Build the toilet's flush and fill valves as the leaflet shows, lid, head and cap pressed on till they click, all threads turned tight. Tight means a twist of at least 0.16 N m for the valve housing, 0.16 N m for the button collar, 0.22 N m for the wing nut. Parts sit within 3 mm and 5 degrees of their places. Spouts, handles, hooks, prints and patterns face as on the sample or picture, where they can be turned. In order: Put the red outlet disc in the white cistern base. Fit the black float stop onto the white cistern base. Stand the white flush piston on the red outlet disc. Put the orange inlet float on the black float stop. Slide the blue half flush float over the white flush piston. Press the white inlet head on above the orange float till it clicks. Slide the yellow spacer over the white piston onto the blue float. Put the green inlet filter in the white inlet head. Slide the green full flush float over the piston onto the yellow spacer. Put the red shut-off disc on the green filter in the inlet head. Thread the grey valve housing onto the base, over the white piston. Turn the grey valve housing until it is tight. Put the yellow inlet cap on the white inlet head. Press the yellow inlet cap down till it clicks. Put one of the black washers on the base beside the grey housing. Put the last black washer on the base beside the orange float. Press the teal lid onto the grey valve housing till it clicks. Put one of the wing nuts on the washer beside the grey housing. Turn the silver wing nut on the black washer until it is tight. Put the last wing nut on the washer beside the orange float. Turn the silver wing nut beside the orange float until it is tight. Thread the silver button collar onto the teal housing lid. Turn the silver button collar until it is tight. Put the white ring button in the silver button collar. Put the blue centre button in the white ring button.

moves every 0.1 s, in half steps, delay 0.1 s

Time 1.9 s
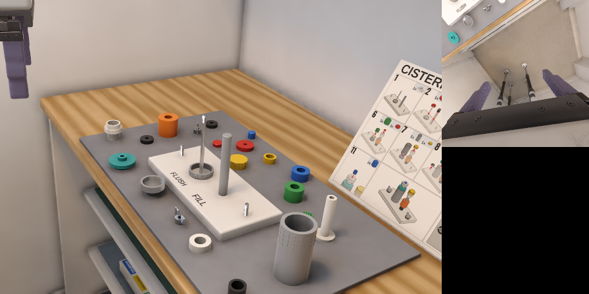C528 R442565410500600500530500405110e398541481

hold
B503498502
B512494509
B524488518
B537481527
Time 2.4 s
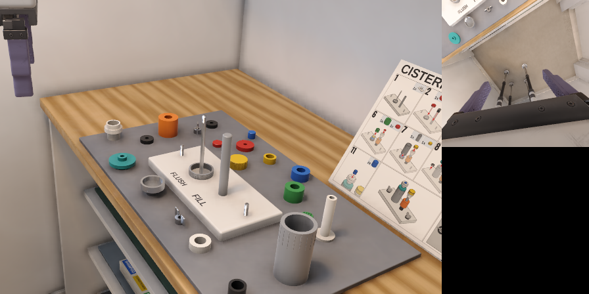C528 R446565412500600500532500405110e401541482

B547476533
B555473539
B559472542
B561471544
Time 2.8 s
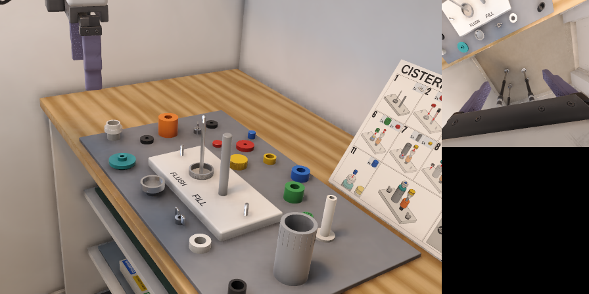C528 R467565424500600500542500409110e414541489

B559471543
B555473540
B547477535
B538481528
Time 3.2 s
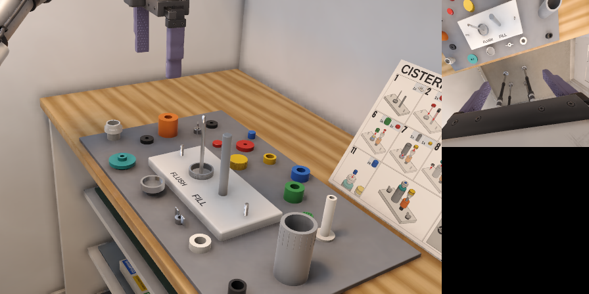C528 R488566439500600499552500414110e428541497

B526486520
B514493510
hold
hold
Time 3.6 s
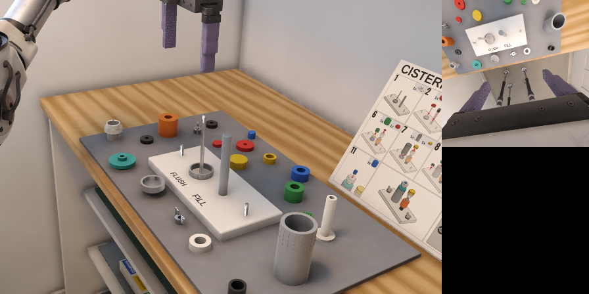C528 R494566444500600499555500416110e432541501

hold
hold
hold
hold
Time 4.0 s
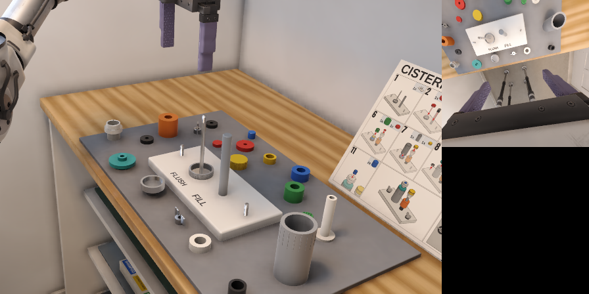C528 R493565444500600500555500416110e432541500

hold
R503494506500496500500
R506490513498492502500
R513498530497484505500
R519514548495476507500
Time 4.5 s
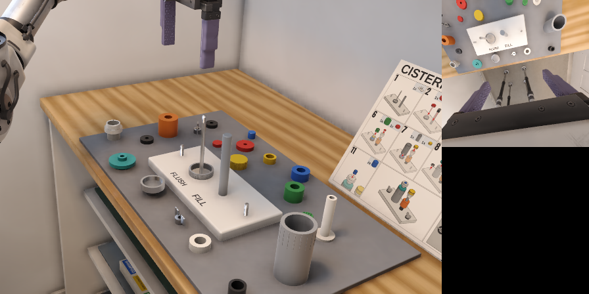C528 R494564446499600499558499418110e431541500

R526528561495468507500
R528538566493464507500
R531544568493462507500
R531550570491462507500
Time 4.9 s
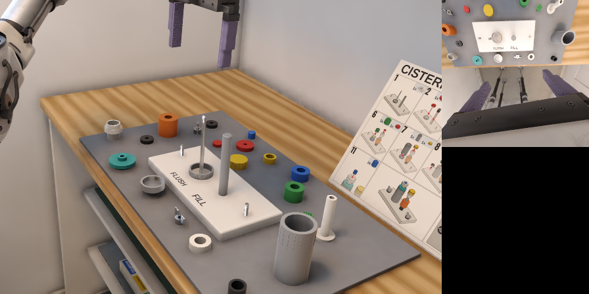C528 R499570458495600494575500434110e429545503

R531552570491462505500e486526514
R529554570491462505500
R529556570490464503500
R531558570490464503500
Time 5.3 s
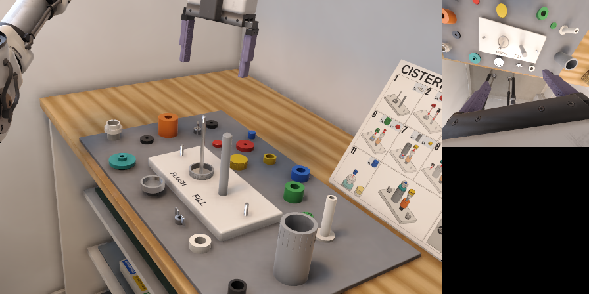C528 R505581472493599485590500456110e427551506

R531560570490462503500
R531560568490462503460
R529562570490462502460
R531564570490462500460
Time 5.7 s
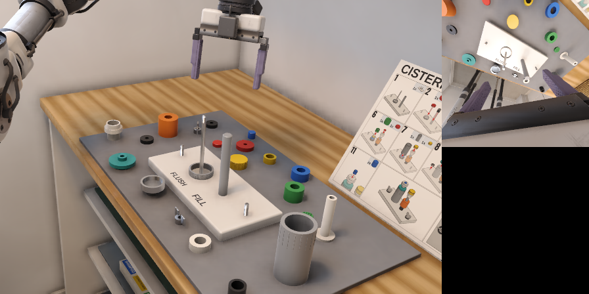C528 R511593487495597476598500481110e427559509

R531566570490462500500
R531568570490462500500
R531572570490462500464
R529574570490462498500
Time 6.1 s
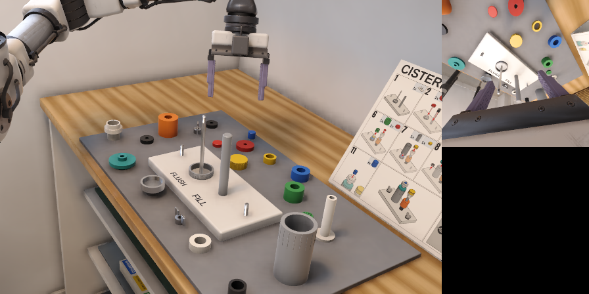C528 R517607501502595469600500508077e428568511

R531576568490464498500
R529580568490464498500
R528582564491466497500
R525580559493468495500
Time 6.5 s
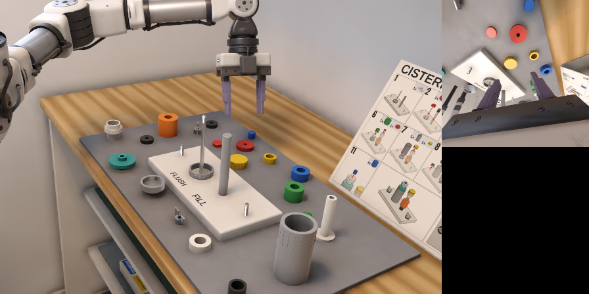C528 R523623515512592463595501533063e430578512

R519568542495476497500
R512556526495484497500
R506538515
R503524508
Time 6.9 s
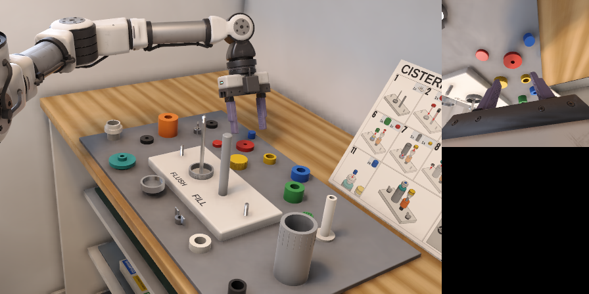C528 R527637523520590462589500547063e431586512

hold
hold
R500500500
hold
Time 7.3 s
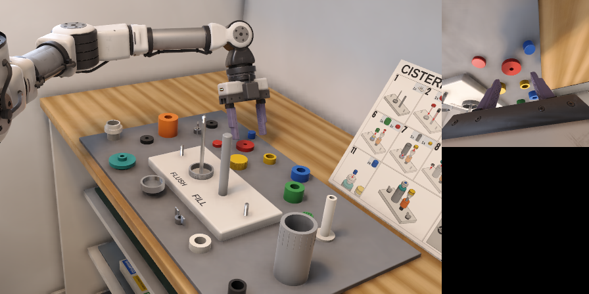C528 R527638523520590462588500547063e432586512

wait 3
R496506501
R492514501
R492526503502498502500
R494530503
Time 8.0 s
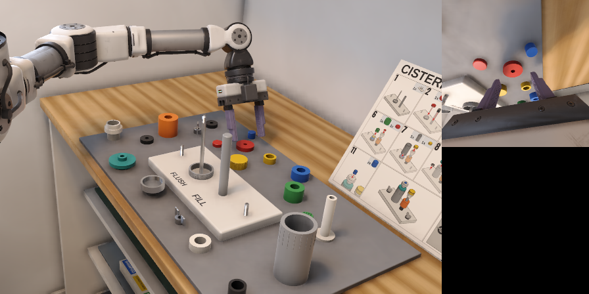C528 R526641524520591463588500547063e430587512

R498524502
R498516500
hold
hold
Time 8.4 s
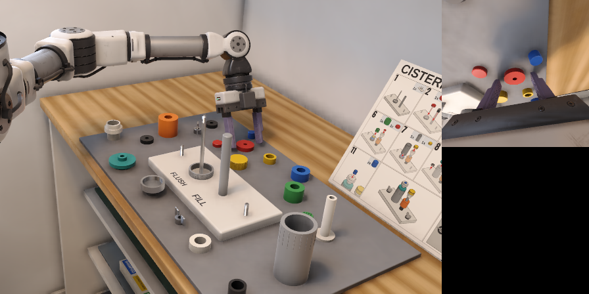C528 R525645524520591463588500547063e430589512

R500500500
R500500500500500500475
hold
hold
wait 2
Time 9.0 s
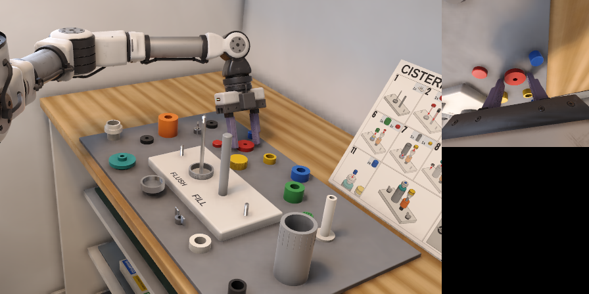C528 R525645524520591463588500547042e430589512

hold
R500494500500500500494
R500484498
R495468491500502500500
R489448479500506500500e486466504
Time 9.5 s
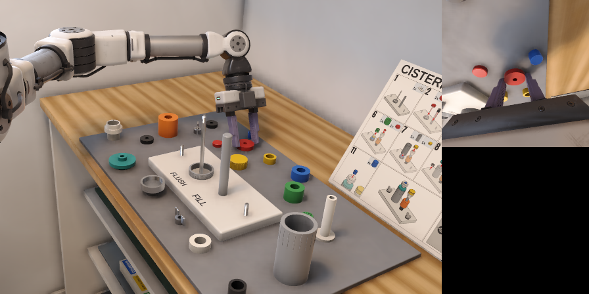C528 R525643523520591463588500547041e429588512

R479432467500510500500
R470422452500512500500
R465420443498514500500
R464420437498514500500
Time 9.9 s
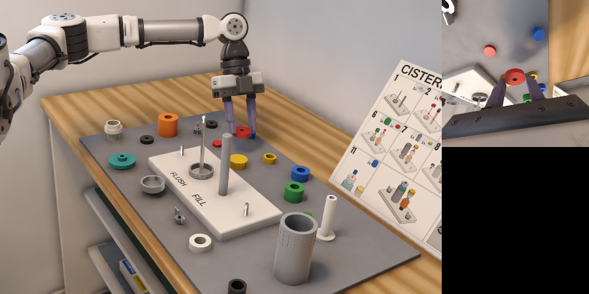C528 R521629516517591462591500541041e423579513

R461424433498516500500
R461428431500518500500
R459430429500518500500
R456434426498518500500
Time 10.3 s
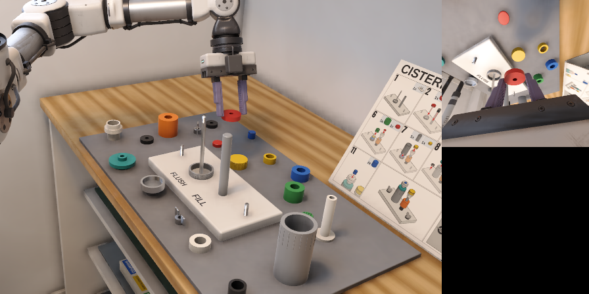C528 R513614502513591461595500531041e416572512

R456440426498516500500
R459448427498516502500
R464464437498516502500
R470484450498514500500
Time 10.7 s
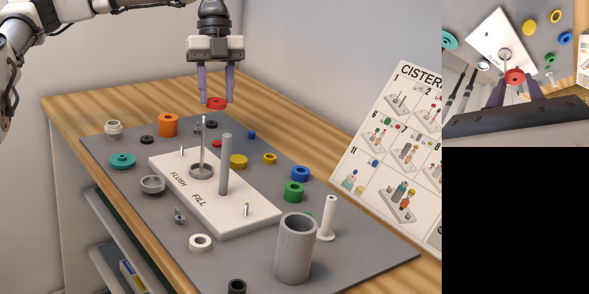C528 R505602488508591459598500520041e411568511

R479502467
R489510481500504500500
R497510494
hold
